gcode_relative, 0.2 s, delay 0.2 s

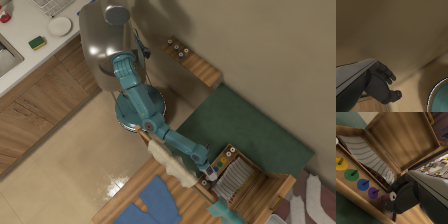R 336 -801 857, -12 -15 -98, 43 -90 8, 19, tips 16 28 125, 22 63 125, 4 62 125. L 163 293 513, -26 -21 -94, -72 -60 34, 30, tips 15 -24 124, 21 -69 125, 4 -69 125. Base. Camera 161 -876 2226, 4 35 -94, 97 -25 -6

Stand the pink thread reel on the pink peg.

T1 G91 G1 X0.0 Y0.0 Z0.0 A0.0 B0.0 C0.0 S4.4
T2 G91 G1 X0.0 Y0.0 Z0.0 A0.0 B0.0 C0.0 S29.9
